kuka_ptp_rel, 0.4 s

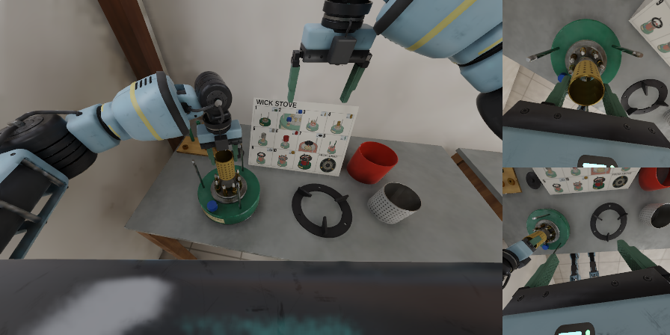R joints 117 26 -72 83 -82 114 -120, 499 -146 433, 0 0 -100, 0 -100 0, 110. L joints 100 23 -82 92 -95 97 82, 492 87 233, -1 1 -100, 24 -97 -1, 58. Torso joints 481. Base. Camera 137 0 618, 64 0 -77, 1 -100 0

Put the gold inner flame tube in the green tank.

L: PTP_REL {A1 -1.35, A2 0.28, A3 -0.76, A4 0.24, A5 -1.24, A6 -1.28, A7 -0.08}
L: GRIP(49.1)
